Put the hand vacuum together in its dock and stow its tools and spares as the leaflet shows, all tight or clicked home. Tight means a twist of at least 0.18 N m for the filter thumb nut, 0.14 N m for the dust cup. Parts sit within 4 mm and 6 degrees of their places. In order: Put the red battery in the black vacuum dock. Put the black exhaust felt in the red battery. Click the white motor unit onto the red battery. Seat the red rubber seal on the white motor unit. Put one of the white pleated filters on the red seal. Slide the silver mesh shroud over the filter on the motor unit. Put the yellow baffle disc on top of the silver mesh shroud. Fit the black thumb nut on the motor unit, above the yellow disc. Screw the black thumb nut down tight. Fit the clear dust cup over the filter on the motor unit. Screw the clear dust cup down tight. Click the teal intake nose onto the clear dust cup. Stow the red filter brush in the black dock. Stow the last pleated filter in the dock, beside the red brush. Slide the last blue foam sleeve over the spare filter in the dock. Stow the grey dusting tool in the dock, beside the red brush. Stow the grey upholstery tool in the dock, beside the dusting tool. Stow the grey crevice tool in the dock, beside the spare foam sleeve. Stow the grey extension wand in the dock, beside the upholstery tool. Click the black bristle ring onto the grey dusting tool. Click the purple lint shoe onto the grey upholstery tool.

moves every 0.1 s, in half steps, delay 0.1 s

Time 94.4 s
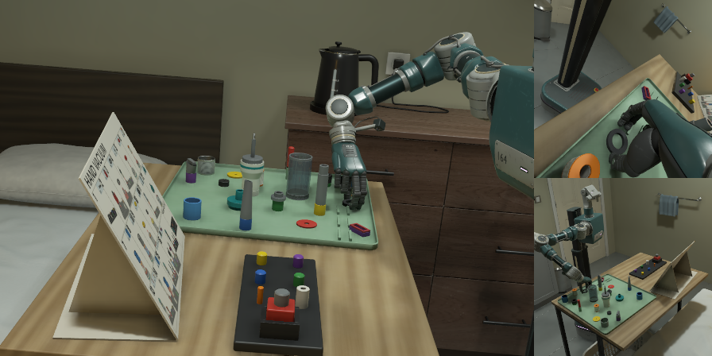C517 R561639683500600499523499403044t515518624i524576626m506578625r490540566l478539559e621551714

Rt500504500i500494500m500494500
Rt500504500i500494500
Rt500499500i500498500
Rt500499500m500494499
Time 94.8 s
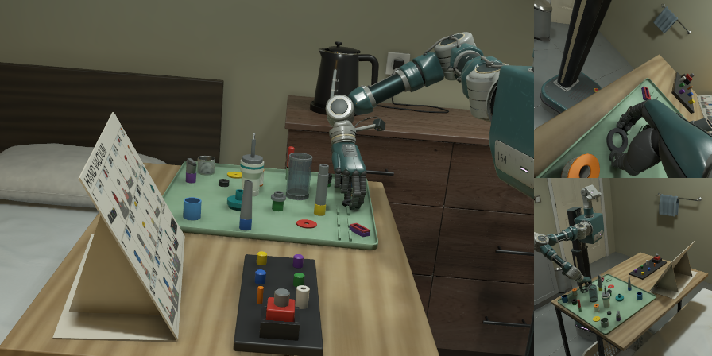C517 R561639683500600499523499403039t515521625i524571626m507577626r490540566l478539559e621551714

Rm500493499
hold
Rm499494500
Rm499494500
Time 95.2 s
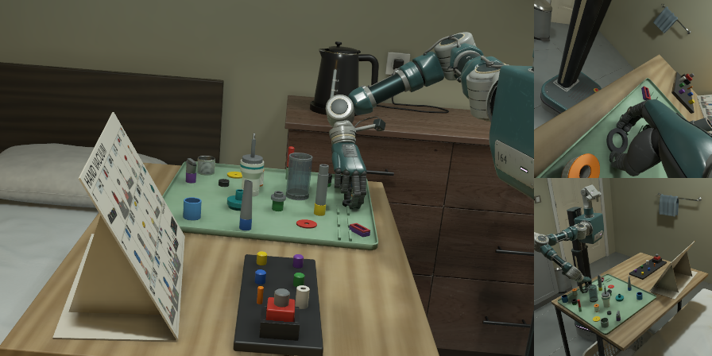C517 R561639683500600499523499403038t515519625i524571626m507574626r490540566l478539559e621551714

hold
R500502503m500493499
R500502503503500500500
R500498503
R499496501m499493499e500506500
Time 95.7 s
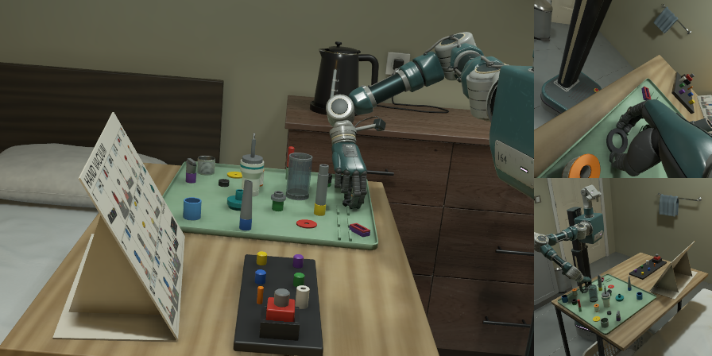C517 R561639683500600499524499403037t515519625i524571626m507572626r490540566l478539559e621551714

R503482497e511504500
R508462491t501506499i499496499m499497499
R514436480t501512498i499494498m500497498r500500497l501500498
R519418463i499495499
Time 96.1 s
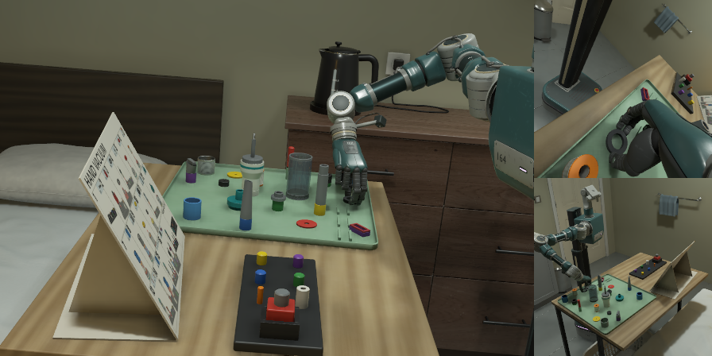C517 R562634682500600500524500403035t515519624i524569625m506569626r490540566l478539559e626551713

R515410442t500511498m500497499r500500497l501500497
R506414422t500512498i499494499m500496499r500500497
R495426408t501512498m500495499r500500497l500500498
R486438397t501513497i499492498m500494498r500500497l500500498
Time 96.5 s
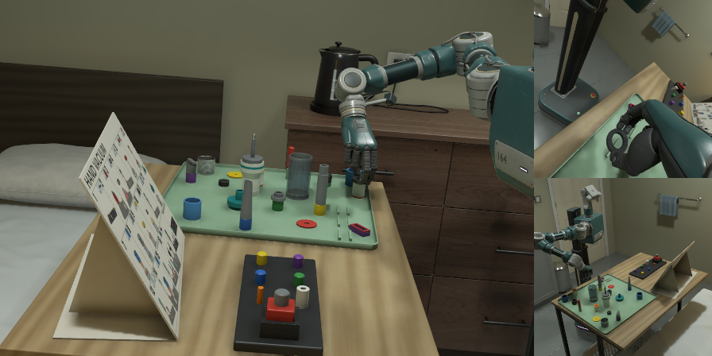C517 R564617670500600501524501403033t514521624i524569626m507569625r490540562l479540556e630549713

R480450391r500500497l500500498
R477460386t501511498i500494498l500501498
R473468384t501513498i499493499r500501497l500501498
R470474382l500501498
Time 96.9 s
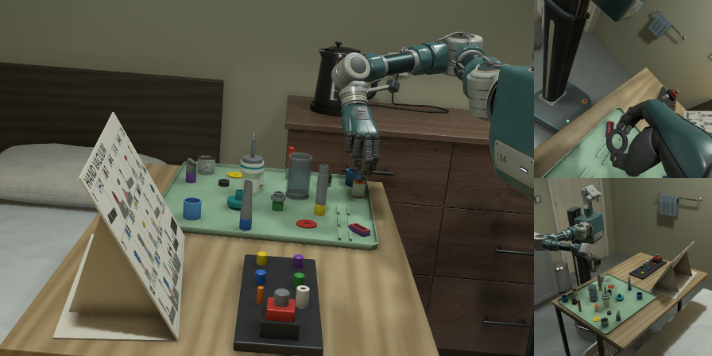C517 R561609652500600501524501403033t514521624i524568625m507569625r490540559l479540553e621551714

R469480383497500500500
R467484382i499493498r499501499l500501499
R467488382
R466492383
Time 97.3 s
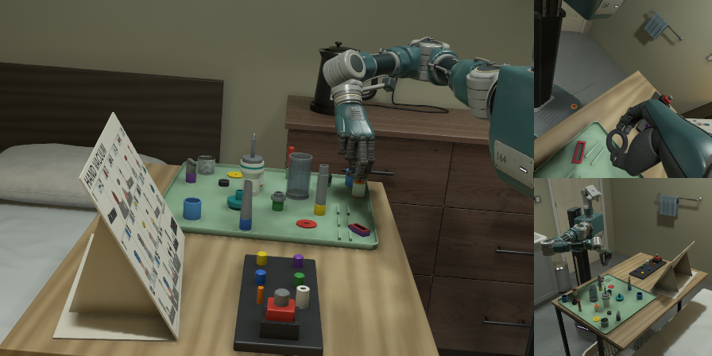C517 R554604626501600500524500403033t514521624i524568625m507569625r490541557l478541551e593558709

R465494384r500502499e382520449
R465496384
R463498383
R465502384
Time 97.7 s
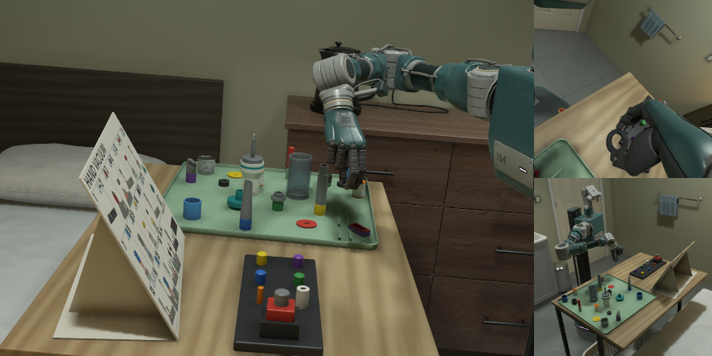C517 R546603603501600501524500403033t514521624i524568625m507569625r490543556l478542551e569562697

R465506384
R463506386t503514497
R462508384e424506406
R460510386e434506405
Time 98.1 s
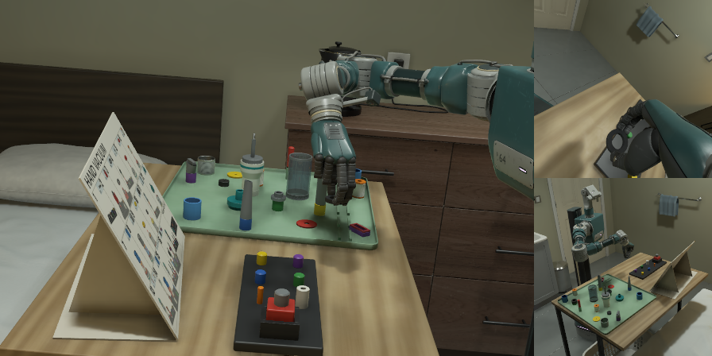C517 R539604580501600501524500403033t514521624i524568625m507569625r490543556l478542551e551564678

R460512389e442504402
R460514389e451508399
R459516387e458508394
R459518387e466512394
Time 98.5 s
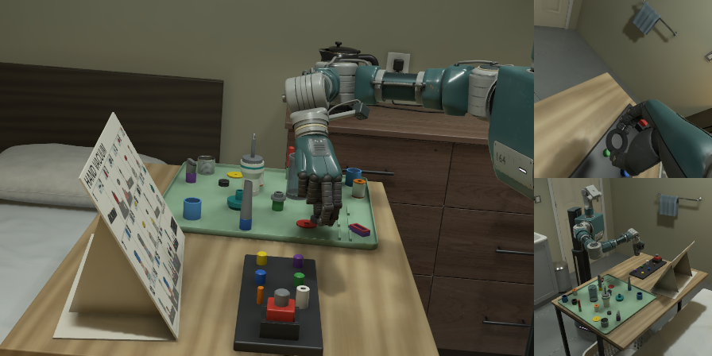C517 R531606558501600501524500403032t515521624i524568625m507569625r490543556l478542551e540565656

R459520390e473512390
R459520390e482512390
R459522393t501513497m499495499e489510388
R459526396
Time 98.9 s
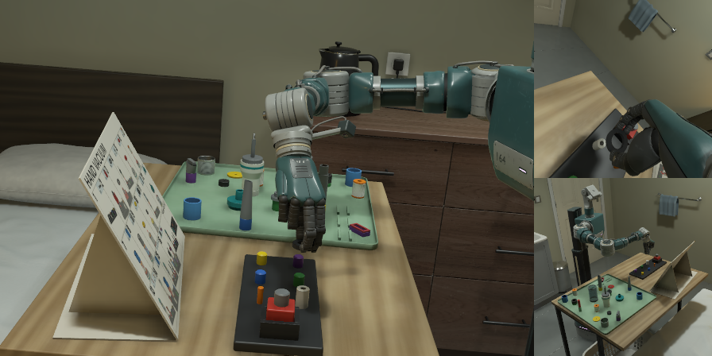C517 R522610535501600501524501403032t515521624i524568625m507569625r490543556l478542551e535567633

R464526409
R472526431
R484520459
R493510485
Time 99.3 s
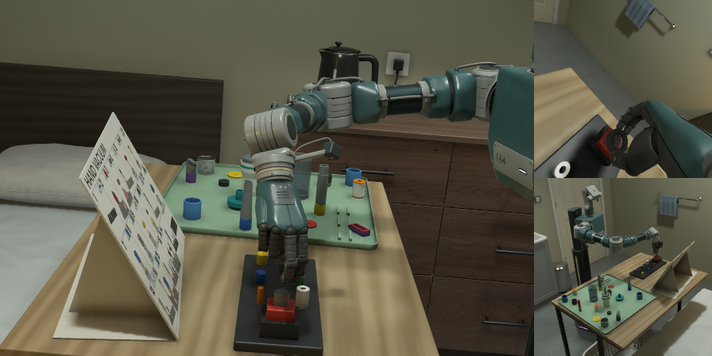C517 R516615518501600501524501403032t515521624i524568625m506568625r490543556l478542551e537569616

Rt500511498i499494499m501497499
Rt500509499i500495499m501498500
hold
Rm500497499
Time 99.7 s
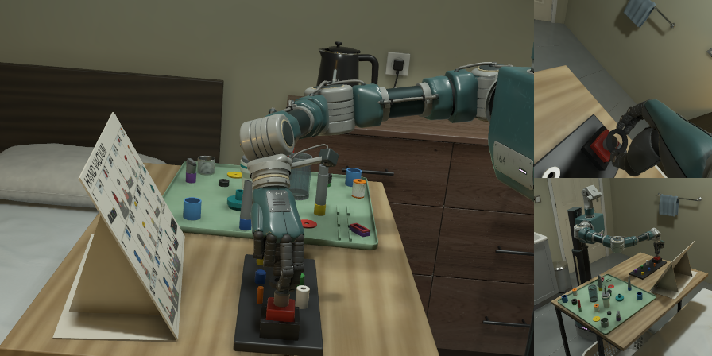C517 R515616517500600500524500403033t514521624i524568625m507569626r490543556l478542551e537569616

R501500499
R501504499503500500500
R504510499507500499500
R506514497510500498500
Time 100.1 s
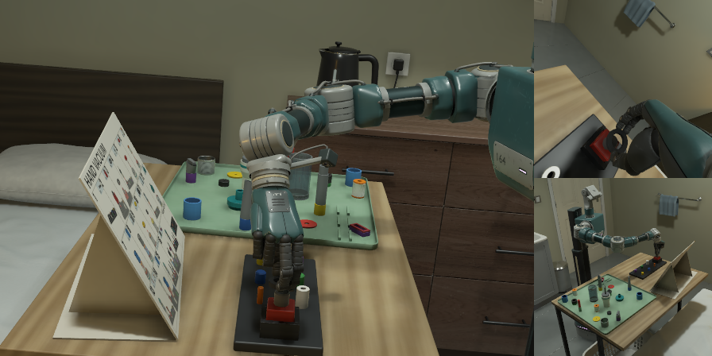C517 R515616517500600501524501403033t514521625i524568625m507569625r490543556l478542551e537569616

R504512496
R501508496
R500506497t502510498i499495499
R500506497
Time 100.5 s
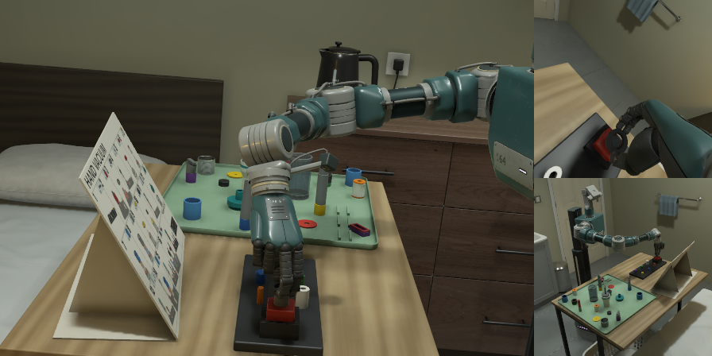C517 R515618517501600505524505403033t514521625i524568625m507569625r490543556l478542551e537570613

R501506496
hold
R503504500
R504504501t502511498i499494499m500496499
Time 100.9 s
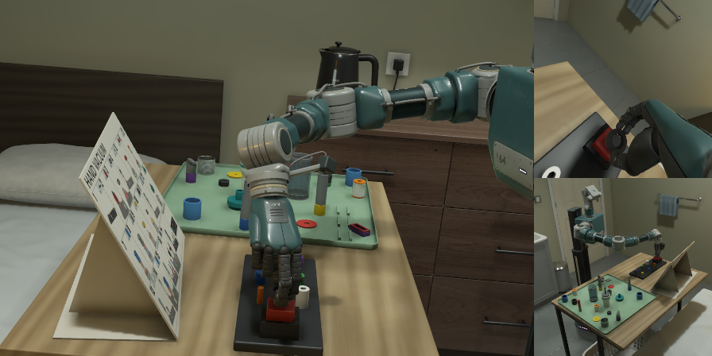C517 R515619517501600505524505403033t514521624i524568625m507569625r490543556l478542551e537570612

Rt502513498
Rt502511498
Rt502509498m500497499
hold
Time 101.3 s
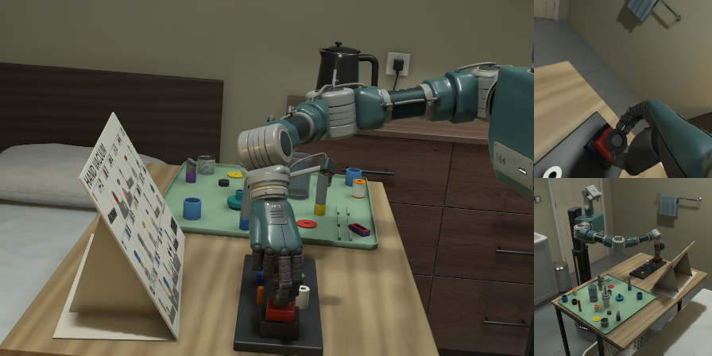C517 R515620517501600505524505403033t514521624i524569626m507569626r490543556l478542551e537570613

hold
hold
R504498501
hold
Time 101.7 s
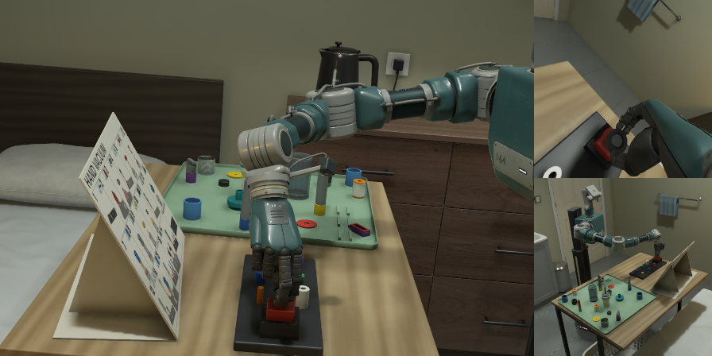C517 R515620517501600505524505403033t515521624i524568626m507569625r490543556l478542551e537570613

hold
hold
R504510499t501509499m499495499
R503520500t500504500i499496499m499496499
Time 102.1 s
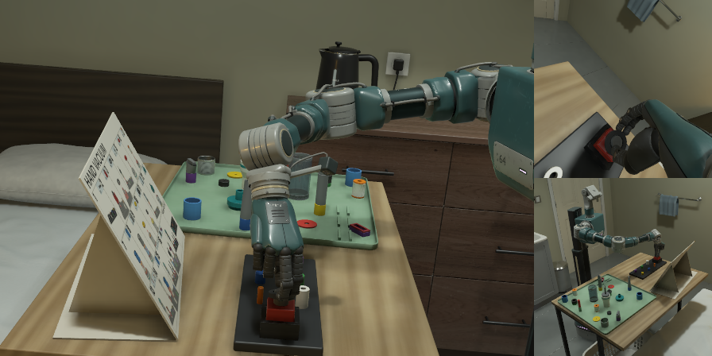C517 R516620517501600505524504403022t516529623i524565625m507567625r490543556l478542551e537570613

R501522501
R500524503t500500501i500498500m500499500r500499501l501500501
R500526503r500499502l501499502
R500526503r500499503
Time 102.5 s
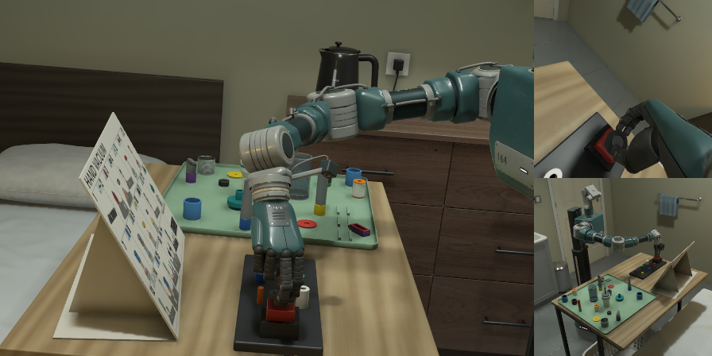C517 R516621517501600504524504403022t516529623i524566626m506566625r490542557l479541552e538571613

Rm500498499l500499502
hold
hold
R501516501t499500500i500498499m500499500
R501506501t500501500i500499500m500500501l500500499e499496501
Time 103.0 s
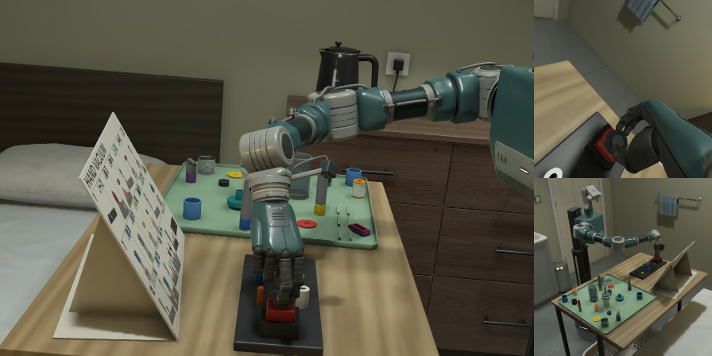C517 R516621517501600505524504403023t516529623i524567626m506567625r490542559l478540554e538571612

R501500501t500499500i500501500m500501500
R501496501t500498500i500502500m500502500
Rt499497501i500502500m500502500
R504496501t500496500i500503500m500503500
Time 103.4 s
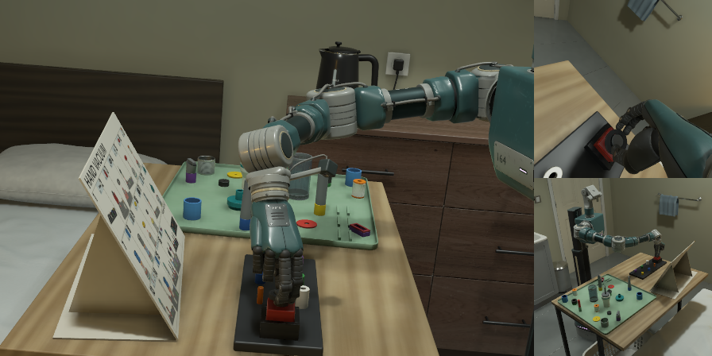C517 R515621517501600505524505403025t517528623i524568626m506568625r490542559l478540553e537570613

Rt499490501i499510500m500509500r500500502l501500502
Rt499489501i499510500m500509500r500500503l500500502
Rm500507500r500501503l501498503
Rr500500502l501498503
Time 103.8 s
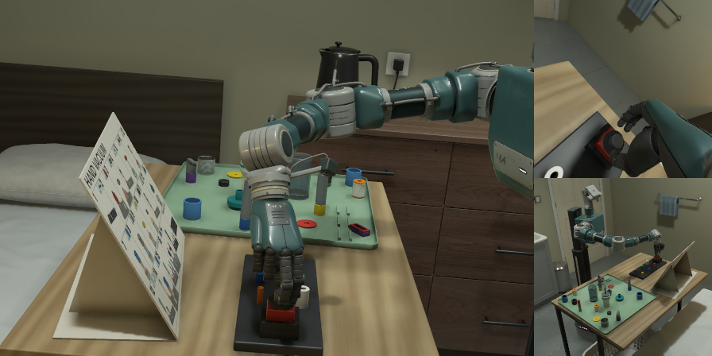C517 R516620517501600505524505403045t515518624i523578626m506577625r490542561l478540555e537570613

Rt500498500r500500502l501499503
Rr500500502
Rr500500502
R501484501500502500500t500495500i500504500m500505500r500499501l500500501
R501456507t500489500i500510500m500510500r500499501l500500501
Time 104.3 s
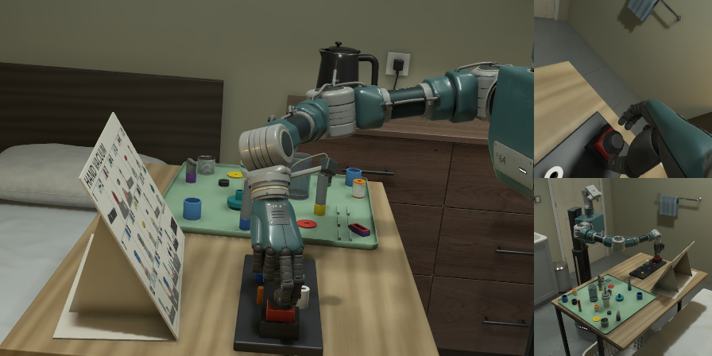C517 R516620517501600505524505403050t515515624i523580626m506579625r490542564l479539558e537570613

R498436531499506501500t500484500i500515500m500515500
R495436568499512501500t500483500i500517500m500517500r500499501
R493450602500516500500t500487500i500509500m500513500e491474609
R490460616500518500500i500505499l500500501e499478619
